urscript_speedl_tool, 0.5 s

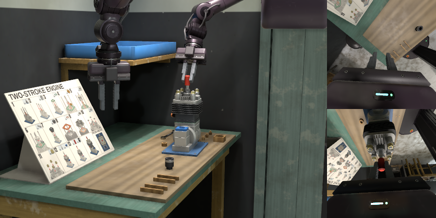R 89 203 1784, -17 82 -55, 95 0 -30, 18. L -153 230 1358, -2 100 7, 96 0 29, 26. Base. Camera 475, 0 17 98, 100 0 0

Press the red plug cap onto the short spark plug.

speedl(in_tool([0.006, 0.000, 0.009, 0.00, 0.00, 0.00]), a=5) # right
rq_move(236) # right
speedl(in_tool([-0.001, 0.000, 0.000, 0.00, 0.00, 0.00]), a=5) # left
rq_move(194) # left
set_base([0.000, 0.000, -0.002])
